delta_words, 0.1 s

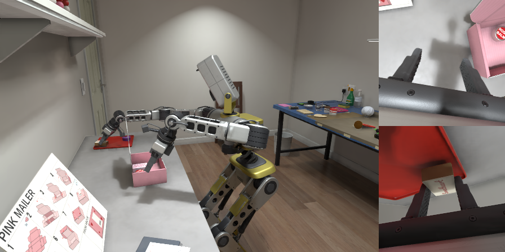R -564 550 1503, -61 79 8, -13 0 -99, 42. L -161 430 900, -49 87 8, 17 0 99, 66. Base. Camera 1390, -1 29 96, 100 2 0

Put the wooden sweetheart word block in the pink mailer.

R left 1 up 21 near 1 close 3 L right 0 B500500500
